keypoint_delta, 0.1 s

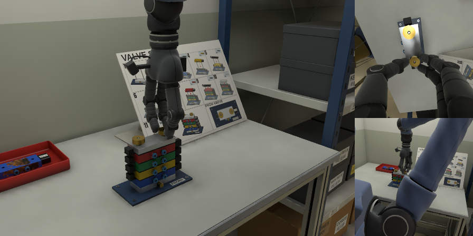R -29 286 696, -1 100 0, -43 0 90, 21, tips 0 -23 176, 15 21 178, -15 20 178. Base. Camera 427, 0 36 93, 100 0 0

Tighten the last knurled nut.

R499500499499500504504501496t500499500i500496500m500495500 B500500500
